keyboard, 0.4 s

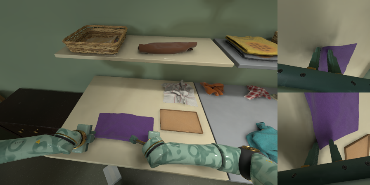R 64 564 201, 4 89 46, 10 -46 88, 27. L -241 566 234, 6 89 46, 9 -46 88, 19. Base. Head 6 46. Camera 1406, 0 72 70, 100 0 0

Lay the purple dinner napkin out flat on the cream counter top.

R> r7 k1 z6 L> r7 k1 z13
